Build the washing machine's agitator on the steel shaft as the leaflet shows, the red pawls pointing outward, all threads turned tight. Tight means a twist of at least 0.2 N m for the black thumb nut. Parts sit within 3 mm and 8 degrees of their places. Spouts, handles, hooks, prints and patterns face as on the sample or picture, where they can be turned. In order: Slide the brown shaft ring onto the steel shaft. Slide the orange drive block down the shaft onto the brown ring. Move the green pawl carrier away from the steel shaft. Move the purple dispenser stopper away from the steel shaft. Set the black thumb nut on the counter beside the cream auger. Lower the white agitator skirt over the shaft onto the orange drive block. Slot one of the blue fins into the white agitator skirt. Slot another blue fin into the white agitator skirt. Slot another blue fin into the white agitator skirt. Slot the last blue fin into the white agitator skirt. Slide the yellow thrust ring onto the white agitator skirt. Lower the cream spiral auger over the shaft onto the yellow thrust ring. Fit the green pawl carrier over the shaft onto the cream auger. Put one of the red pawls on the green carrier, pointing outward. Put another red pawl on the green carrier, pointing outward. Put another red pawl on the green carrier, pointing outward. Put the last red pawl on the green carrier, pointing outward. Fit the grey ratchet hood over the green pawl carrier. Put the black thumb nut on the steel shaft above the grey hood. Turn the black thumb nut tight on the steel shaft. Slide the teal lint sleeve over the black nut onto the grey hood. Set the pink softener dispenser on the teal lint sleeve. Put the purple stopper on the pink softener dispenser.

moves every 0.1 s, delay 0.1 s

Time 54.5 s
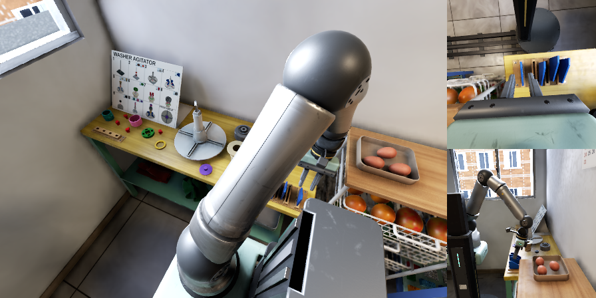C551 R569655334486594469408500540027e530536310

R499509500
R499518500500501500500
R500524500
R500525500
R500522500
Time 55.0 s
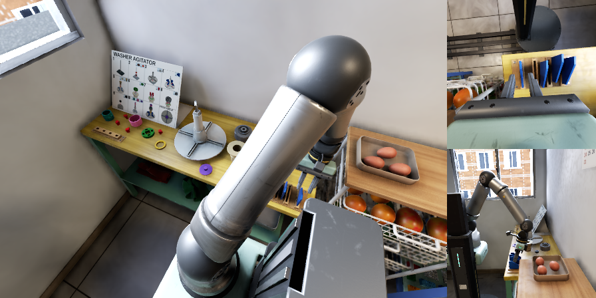C551 R569662334486594469409500541027e533538313

R499516500e509508504
R499508500
hold
R500500500
R500500500500500500473
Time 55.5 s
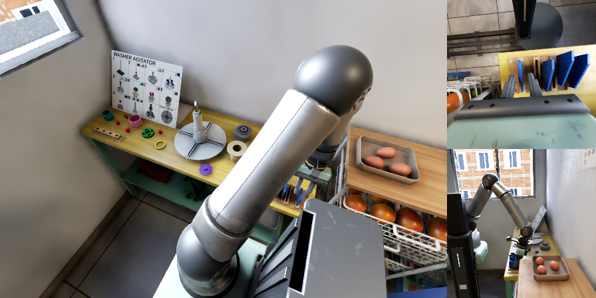C551 R568669334486594469409500541027e536542315

hold
hold
hold
hold
hold
R500492500
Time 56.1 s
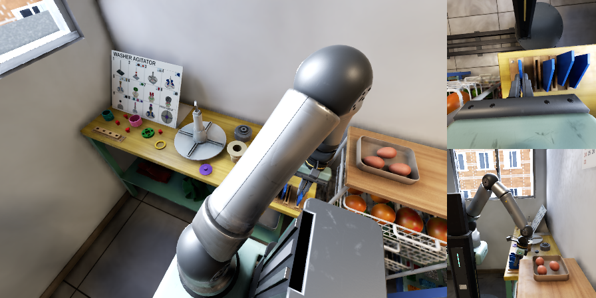C551 R568669334486594469409500541003e536542315

R500482500500499500500
R497471501500496500500
R492464503500491500500
R483464508500481500500
R473471514500471500500
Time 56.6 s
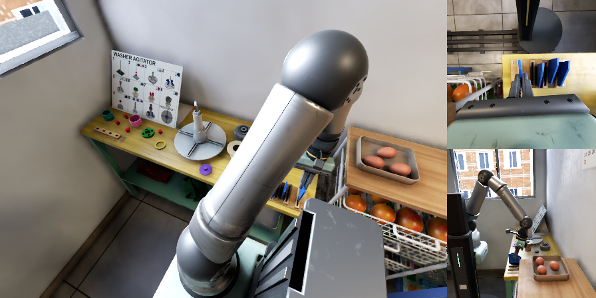C551 R564653336491594467403500526003e526533310

R464481519499465500500
R458490521499461500500e473488495
R454495523500460500500
R453496524500460501500
R453496525500460501500
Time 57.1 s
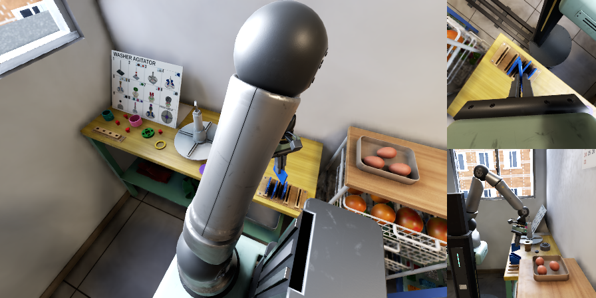C551 R544647347514594468408500461003e513528308

R453497525500461500500
R452497526500461500500
R452496526500460501500
R452496526500460501500e487497498
R452496526501460500500e490498500
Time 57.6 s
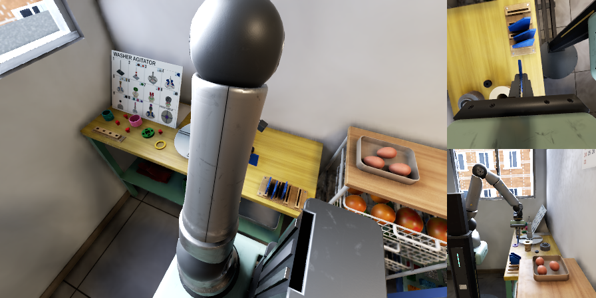C551 R515645363533594488468499405003e500525307

R451497527501460500500e490499502
R450496527500460501500
R450496527500461501500
R450496526500461500500
R449497526500460500500
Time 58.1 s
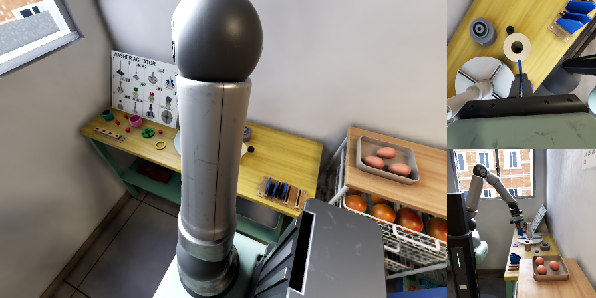C551 R488643378531594514543499410003e495525310

R450500525500460501500
R456508521501463501500e503508518
R463517518501466501500
R476526512500476501500
R486530506500486500500
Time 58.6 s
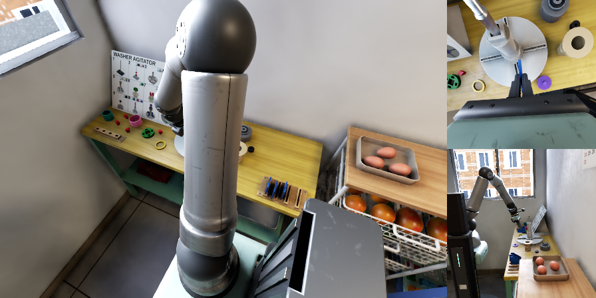C551 R467648388517594530588500452003e495528317

R494525503500494500500
R499516501
R501508499
R500503499500500500500
R500500500
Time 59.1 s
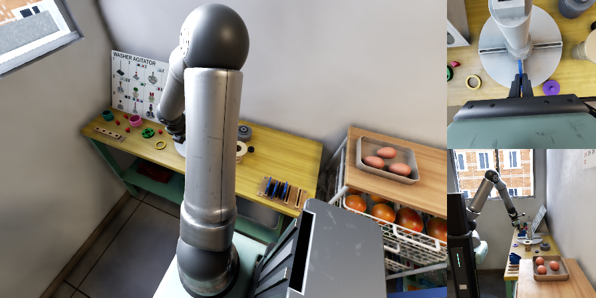C551 R464658389514594531591500459003e494533327

hold
hold
hold
R500504500
R500508500
R500507500
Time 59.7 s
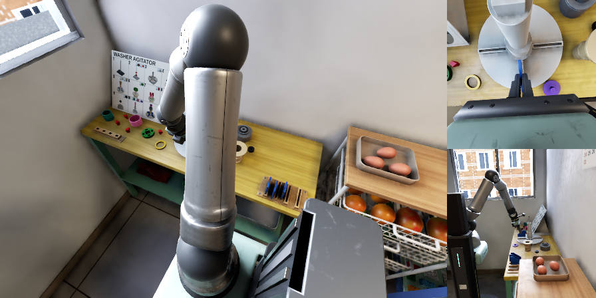C551 R464659389514594531591500459003e494534327

hold
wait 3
R500501500
R500502500501500499500
R500504500
R500505500
